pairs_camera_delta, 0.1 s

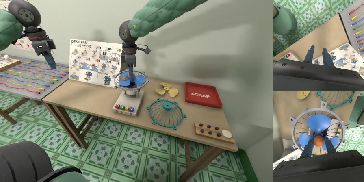R -32 -93 612, 0 76 65, 9 65 -76, 39. L -414 -129 551, 0 76 65, -48 -57 67, 28. Camera 509, 0 -76 -65

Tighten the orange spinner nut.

R: position x=+0 y=+0 z=-1 rotation rx=+0.0 ry=+0.1 rz=+0.0 grip=+5 | L: position x=+0 y=+0 z=+0 rotation rx=+0.1 ry=+0.0 rz=+0.0
